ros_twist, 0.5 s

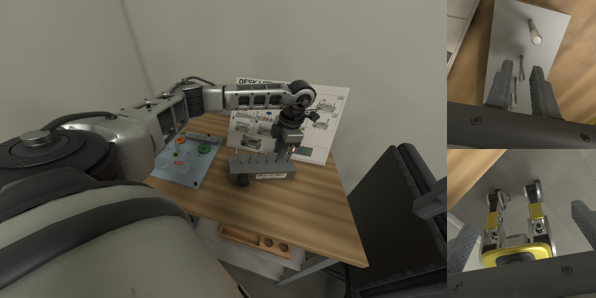R 300 -100 324, 0 0 -100, 0 -100 0, 110. L 504 188 101, 0 0 -100, -67 -74 0, 22. Base. Head 45 43. Camera 99 59 471, 52 52 -68, 71 -71 0

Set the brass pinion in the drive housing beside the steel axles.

right_twist: {linear: {x: 0.000, y: 0.000, z: 0.000}, angular: {x: 0.00, y: 0.00, z: 0.00}}
right_gripper: {position: 0.110}
left_twist: {linear: {x: -0.036, y: 0.054, z: 0.100}, angular: {x: 0.00, y: 0.00, z: 0.13}}
left_gripper: {position: 0.025}
cmd_vel: {linear: {x: 0.000, y: 0.000}, angular: {z: 0.000}}
head: {pan: 0.00, tilt: 0.00}
